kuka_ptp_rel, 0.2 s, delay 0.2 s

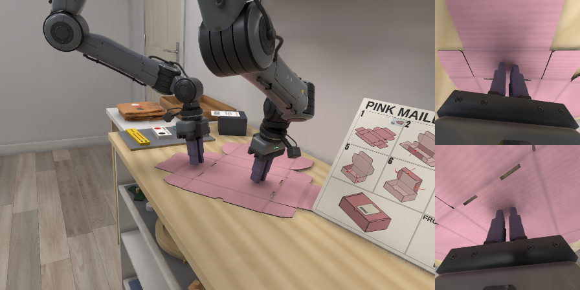R joints 18 5 -34 57 -49 -55 -28, 399 -34 24, -6 20 -98, -97 -26 0, 13. L joints -17 10 -17 91 -29 -61 -20, 285 128 26, 7 -19 -98, 91 40 -1, 13. Torso joints 638. Base. Camera -92 -693 402, 45 83 -34, 89 -46 6

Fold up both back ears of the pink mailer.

R: PTP_REL {A1 0.00, A2 -0.03, A3 -0.52, A4 -0.70, A5 0.86, A6 0.67, A7 -0.52}
L: PTP_REL {A1 -0.09, A2 0.33, A3 -0.39, A4 -0.62, A5 0.60, A6 0.83, A7 -0.23}
